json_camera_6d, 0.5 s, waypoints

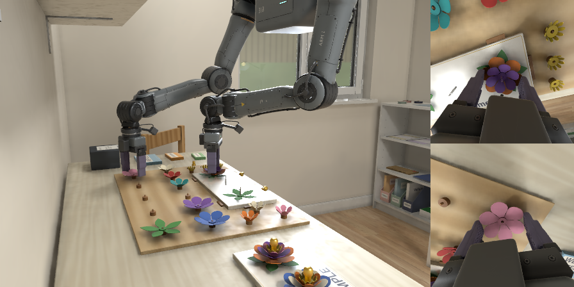R -286 95 1261, 1 98 20, -77 -12 63, 77. L -5 80 1242, 1 98 20, 15 -20 97, 66. Base. Camera 381, -1 -98 -20
{"right": {"position": [-0.286, 0.095, 1.261], "rotation": [-0.640, 0.162, -0.751, -0.768, -0.117, 0.629], "gripper": 0.077}, "left": {"position": [-0.005, 0.080, 1.242], "rotation": [-0.988, -0.021, 0.152, 0.153, -0.199, 0.968], "gripper": 0.066}, "base": [0.000, 0.000, 0.000]}

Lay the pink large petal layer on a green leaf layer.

{"right": {"position": [-0.281, 0.062, 1.250], "rotation": [-0.640, 0.162, -0.751, -0.768, -0.117, 0.630], "gripper": 0.075}, "left": {"position": [-0.011, 0.059, 1.214], "rotation": [-0.988, -0.029, 0.150, 0.153, -0.195, 0.969], "gripper": 0.075}, "base": [0.000, 0.000, 0.000]}
